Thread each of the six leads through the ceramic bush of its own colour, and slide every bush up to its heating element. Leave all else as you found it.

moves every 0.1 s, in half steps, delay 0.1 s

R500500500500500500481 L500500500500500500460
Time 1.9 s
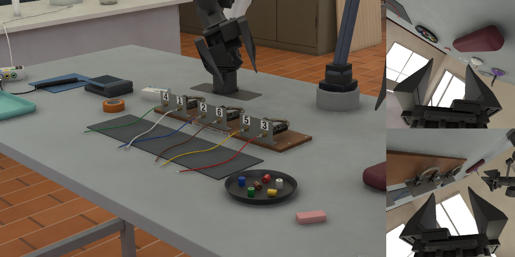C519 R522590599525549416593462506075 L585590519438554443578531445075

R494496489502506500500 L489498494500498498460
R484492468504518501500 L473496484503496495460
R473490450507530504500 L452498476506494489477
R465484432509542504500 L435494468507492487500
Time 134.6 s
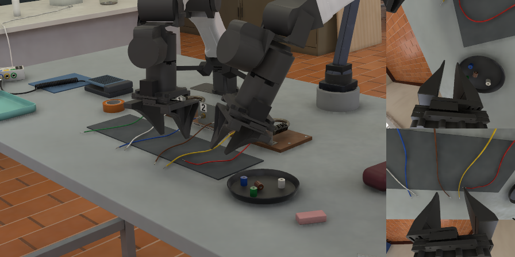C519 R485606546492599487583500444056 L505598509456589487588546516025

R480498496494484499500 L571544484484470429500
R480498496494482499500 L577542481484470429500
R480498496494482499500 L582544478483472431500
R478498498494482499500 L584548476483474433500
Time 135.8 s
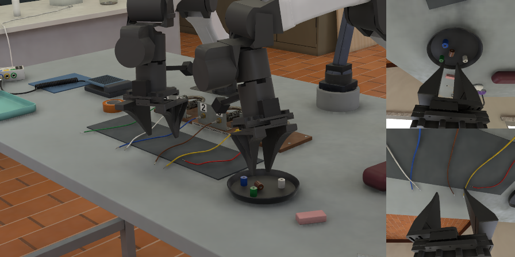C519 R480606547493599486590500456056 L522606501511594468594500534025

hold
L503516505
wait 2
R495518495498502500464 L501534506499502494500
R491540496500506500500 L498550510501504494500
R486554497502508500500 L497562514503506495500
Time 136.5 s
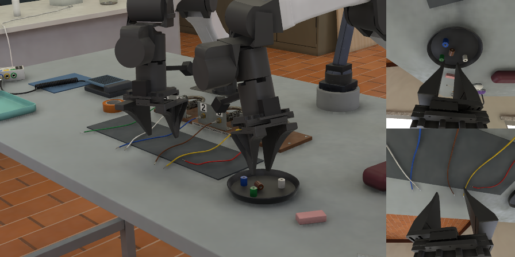C519 R480606547493599486590500456040 L522606501511594467594500534025

R484562499502510502500 L495566515505508495500
R482560496 L491556513
R482556496 L487550512
R484550497 L491548513
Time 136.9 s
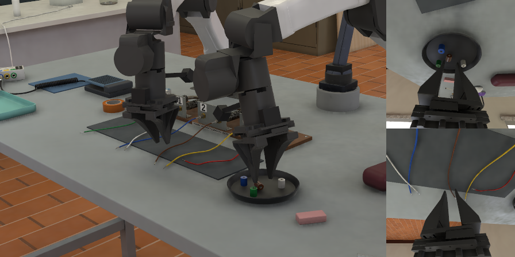C519 R480611547493599487589500454020 L523611502513594468594499533025

R487544495 L493550513
R489542496 L494548511
R490540498 L494544509
R490536498504504503500
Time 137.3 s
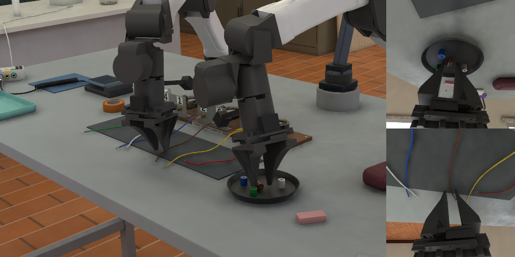C519 R479614547493599485589500454020 L523614502512594468594499533025

hold
hold
R491532502
R491528502504504503480 L494536509504504499483
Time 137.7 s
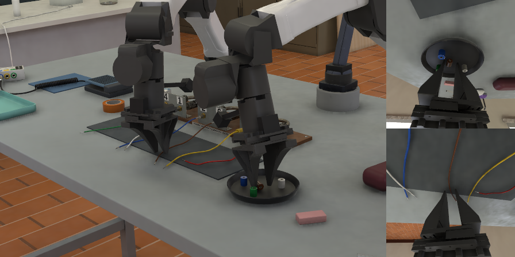C519 R479615546492599485589500454020 L522614502512594468595499532025

L495518503502502502500
L495502497499500504500
L500498498
R493528503504504501500 L500498498500500502500
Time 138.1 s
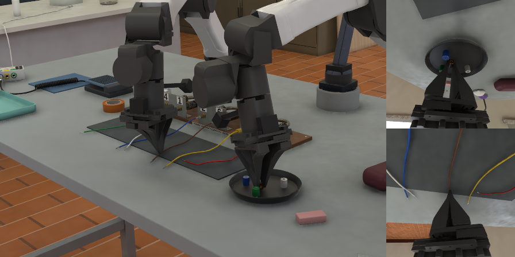C519 R479615546492599485589500454000 L522614502511594468595500533011

L500498500500500502497
hold
hold
hold
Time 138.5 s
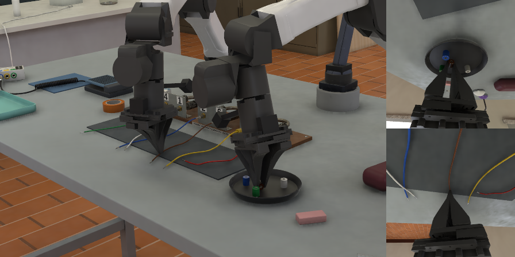C519 R479615546492599485588500453000 L522614502511594467594500533011

R500488500490496498500 L500464498493506507500
R508450500477490493500 L498430498487512512500
R514432503466482489500 L487406505480520520500
R519420506458476483500 L468390516471526531500
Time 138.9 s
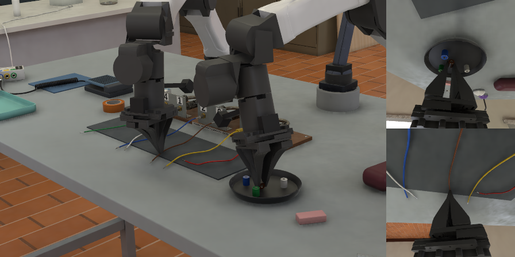C519 R480613548494598482589497455000 L523611502510594466595501531011

R521418498449472481500 L445390528465532540500
R521426488442470482500 L430404543465536544500
R523440486442470482500 L423420548465536544500
R526450485442468482500 L423430546465536544500
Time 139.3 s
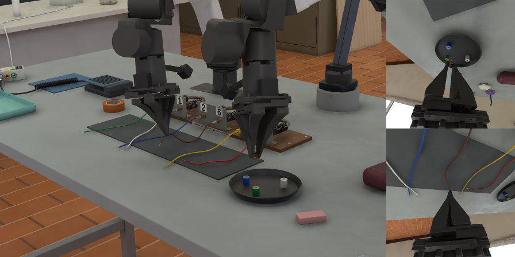C519 R483605551505593465592482466000 L518599509490589455597519515011

R527452485442468482500 L424430542465534544500
R527448485442468482500 L425424540464532546500
R527442485440468482500 L423416539464532548500
R527438485440468484500 L425412540463532550500
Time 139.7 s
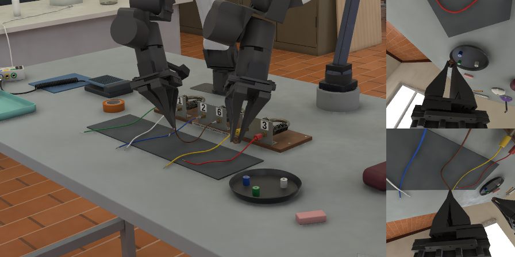C519 R486602553518584449593469481000 L510594517469580449594534497011

R527436489438468483500 L428410543463532550500
R528438493440466484500 L430410543463532550500
R529438496440466484500 L432408543464532548500
R529438496440466484500 L434406546464532548500
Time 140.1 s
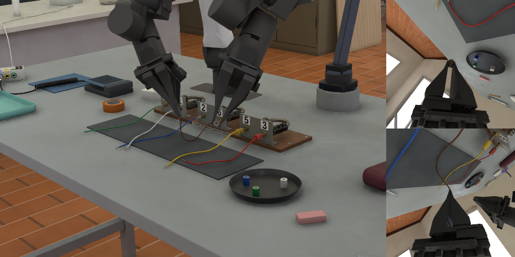C519 R490597554532569435591458500000 L502587525448566446585548478011

R531438498440466484500 L435402550465532550500
R530438502442468484500 L438410557466532548500
R526440501446470487500 L438448563470528539500
R522442502451474488500 L440490563476522528500
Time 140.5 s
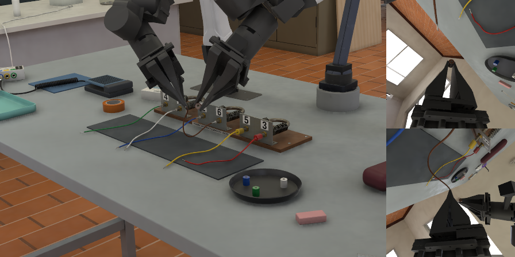C519 R493593555545551427586452519000 L495581533430549448571558459011

R516450499460480494500 L454504548482514519500
L468512526
hold
R504472499483492503500
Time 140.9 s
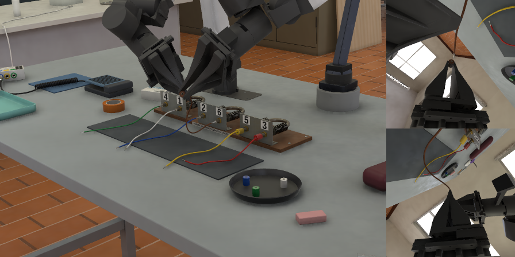C519 R495590555552541425582452531000 L489579539423540450563561452011

hold
hold
hold
hold
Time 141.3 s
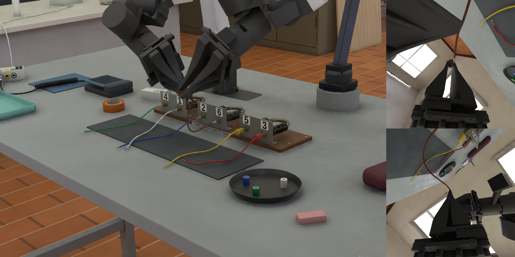C519 R495589555553540425582452533000 L489578539423539450562562451011

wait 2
R486486491490502510500 L495504493501492504500
R473490482488506518500 L493484486506486511500
R466492479487508524500 L493478482509480516500
R460494478486508528500 L494476480511478518500
R463492480 L493478482509480516500
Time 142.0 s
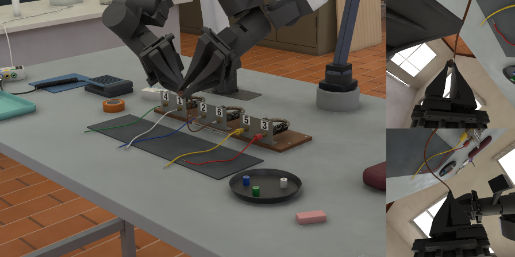C519 R494589554551540424583455532000 L489577538424538448563564455011

R471490484490506520500
hold
hold
hold
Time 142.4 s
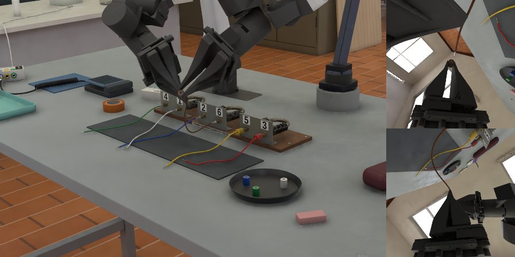C519 R492590553548542423586460532000 L489577537426537445563567460011

hold
hold
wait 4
R492478488492504500500 L491484504505500507500
R496472487494506491500 L490484510509504508500
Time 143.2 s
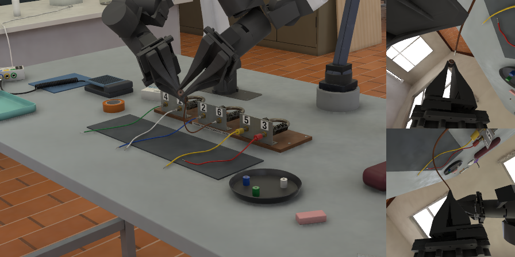C519 R492590553547542423587461531000 L489577537426537444563567461011

R499468484495508485500 L491484514511506508500
R501464484498510481500 L490484518
L491484516509506508500
hold
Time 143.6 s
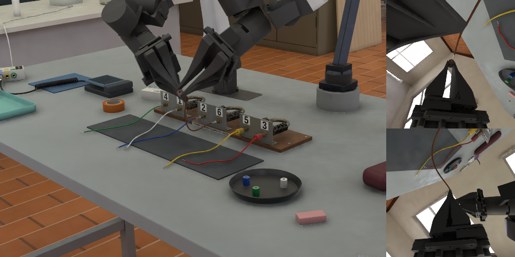C519 R492588552547540421585455527000 L489577538424538446561569462011

R498474489
R498476489493500496500
hold
hold
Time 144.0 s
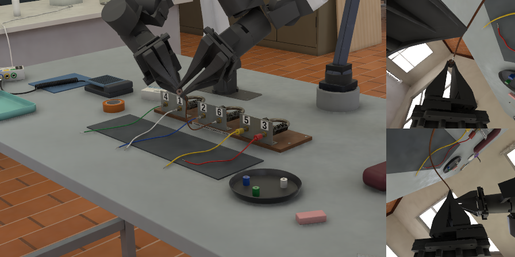C519 R492588552547540421584452526000 L489577538424538447561570462011

R496478491
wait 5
R491488492496504499500 L496488511498510502500
R489494494502510500500 L495490515495516497500
R487496493 L495490515493516496500
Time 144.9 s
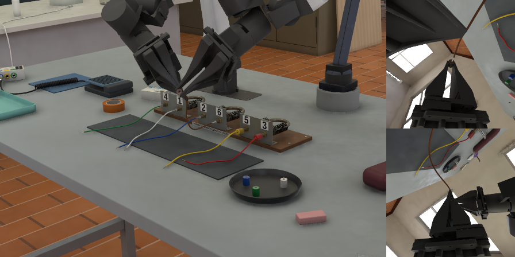C519 R493588552547540421584452526000 L488577538424538448561569462011

R487496493
hold
L496488507
hold
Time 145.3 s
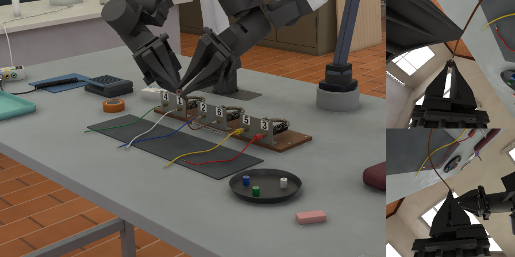C519 R492588552546540421584451523000 L488577539422538450561567457011

hold
L497486505
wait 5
R489494494499506504500 L496488509498510500500
R487496493 L496490511496512499500
R487496493501508504500 L495490513496512499500
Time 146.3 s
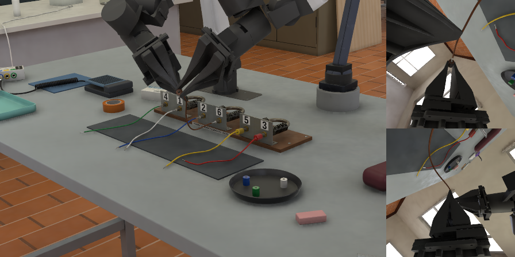C519 R492588552545541421584451523000 L488577540422539451560566456011

hold
R489494494499506504500
hold
L497488505498506502500
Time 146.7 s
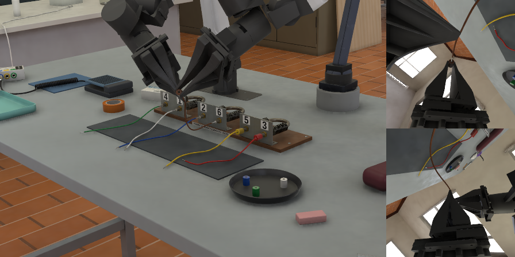C519 R491589552544542420585451521000 L488577541421539453560565454011

hold
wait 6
R489484485493504505500 L495484505509498508500
R486476477487504505500 L493480505518494514500
R487474475 L493480505520492514500
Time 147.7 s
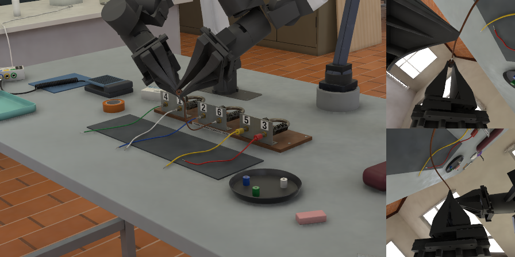C519 R491589552544542420585451521000 L488577541421539453560565454011

R486474477486504507500
R487478481489504506500
hold
hold
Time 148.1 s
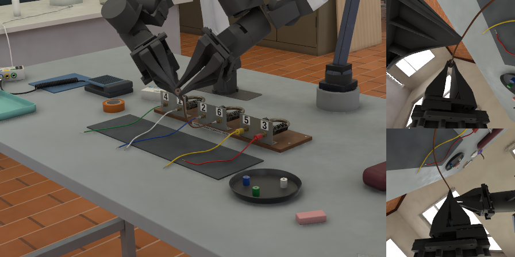C519 R491587550543540419585453522000 L488577541421539453559570460011

hold
hold
hold
hold
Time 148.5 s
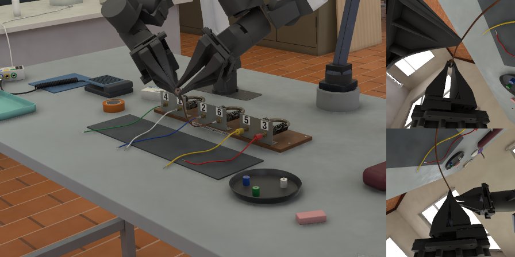C519 R491587550543539418586453522000 L488577541421539453559571460011

L497486504
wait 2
R500492498504506493500 L500496512502508498500
R507496506511508484500 L502506519502514492500
R511496506515512476500 L505510527502520488500
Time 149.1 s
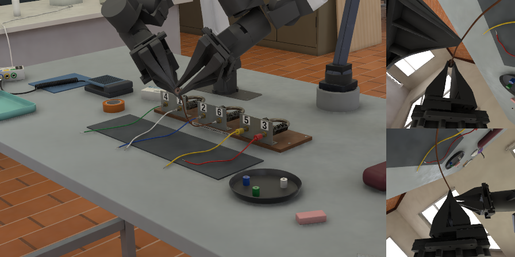C519 R491587550543539418585453522000 L488577541421539453558571460011

R511494506517512475500 L506514532503522486500
R511496506517510479500 L507512528502520488500
hold
hold
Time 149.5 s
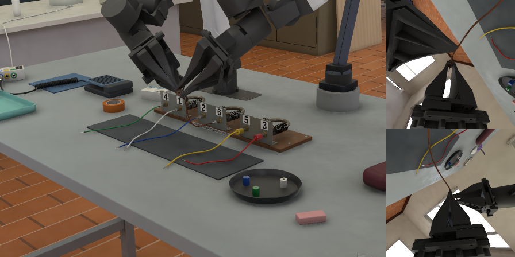C519 R492586550543539419581444516000 L488579544419543459558569457011

R502496502 L502496511
R500496502505504495500
hold
hold
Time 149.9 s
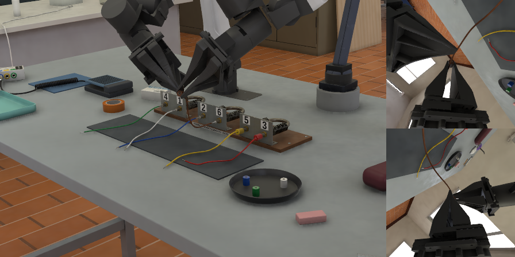C519 R492587551543540419580442514000 L488579545419544461558569456011

hold
hold
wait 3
R505500507502496500500 L500488490498496502500
R510504512502490502500 L500484478497486504500
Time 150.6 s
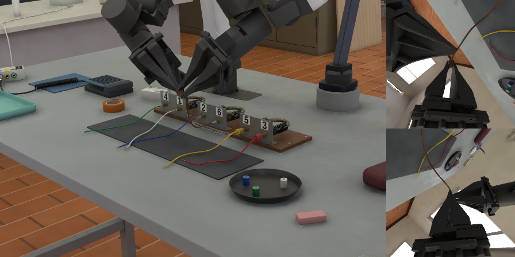C519 R492587551543540419580441514000 L488579545419544461558569456011

R513508519501488504500 L502482470495480505500
R516512522503484505500 L503482464495476505500
R518512524503484505500 L506480462495476505500
R519512526504484503500 L506480462495476505500
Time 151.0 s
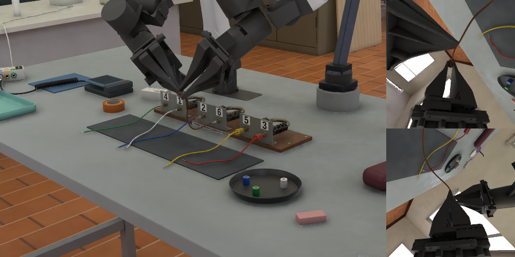C519 R493588552545542421581444516000 L489579542422543455561568459011

R516508522504486503500 L504482470
L502482478497486505500
hold
hold
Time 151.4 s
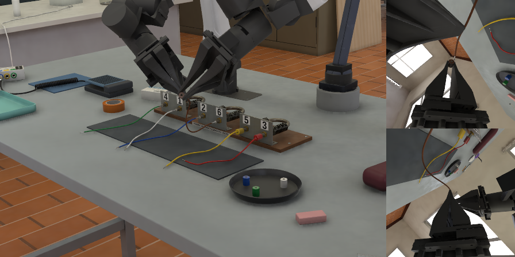C519 R494590554548544424581445519000 L489579539424542450563567461011

hold
hold
hold
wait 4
R491484484494504501500 L498482491504490509500
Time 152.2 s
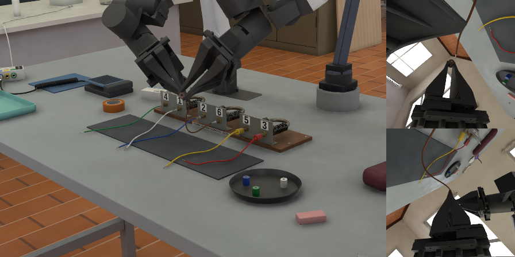C519 R494590555548544424581445519000 L490579539424541449563567461011

R480474467487510502500 L496480489509484514500
R477472465487512502500
R478474465 L496480489
hold
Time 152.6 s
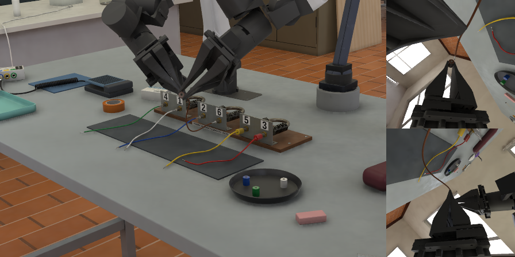C519 R493589553546542422581445518000 L489578538425541448563570466011

hold
L497484493
hold
hold
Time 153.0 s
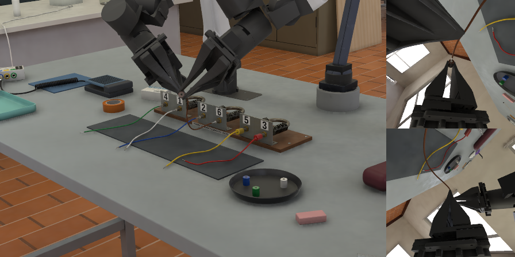C519 R493588552545541421581445518000 L489578538426541447562571467011

hold
hold
R489490485495504505500
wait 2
R488494487497506505500 L493486503505500507500
R488496489499506506500 L492486511509504508500
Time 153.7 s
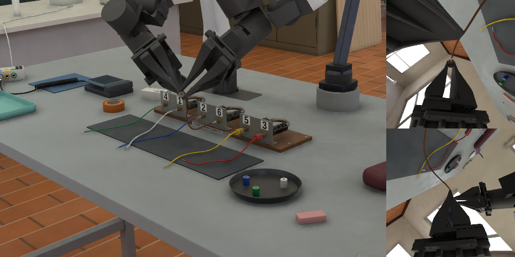C519 R493588552545541421582445518000 L489578538426541447562571467011

hold
R489496492 L492486511
hold
hold
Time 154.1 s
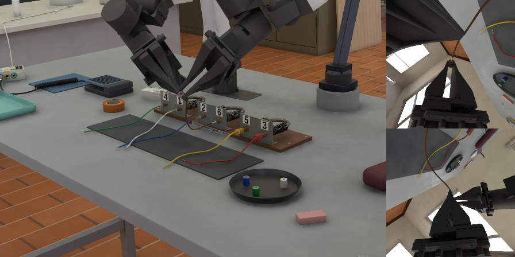C519 R492588552544542420582446516000 L489578539425541449561572468011

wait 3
R493494493502508498500 L492486509505504505500
R493494493505512495500 L492488511507506506500
R493494493506512493500
L492486509507504506500
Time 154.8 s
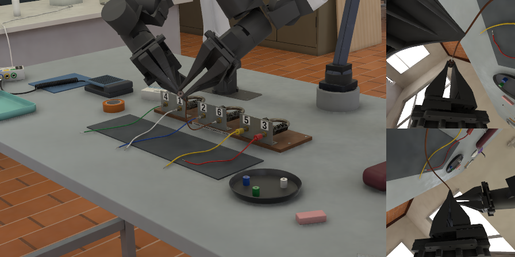C519 R492588552543543420582444513000 L489578540424541450561572468011

L493486507
hold
hold
hold
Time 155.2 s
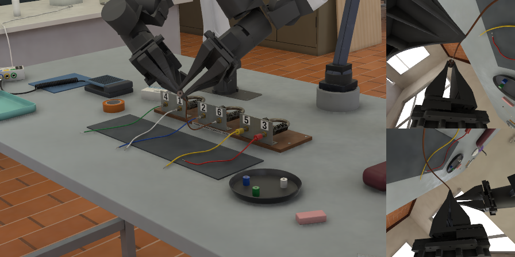C519 R492588552542543420581442511000 L489578540423542451560573468011

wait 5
R491496492499504504500 L495488505502506502500
R487498491499506506500 L494490507498510500500
hold
L497490505
R491496492499504504500
